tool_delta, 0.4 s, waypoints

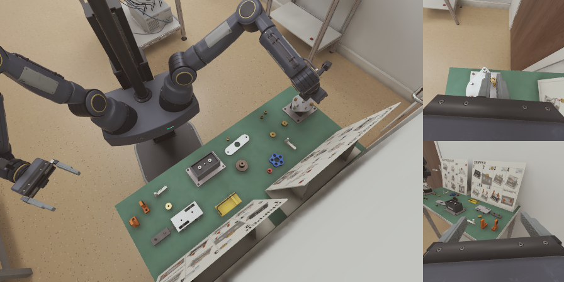R -485 677 189, 92 20 -33, -31 -11 -94, 110. L 392 778 600, 49 80 34, 57 0 -82, 11. Base. Camera 890, -4 89 45, 100 4 0

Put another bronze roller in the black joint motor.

R500500500 L499479517502501498489
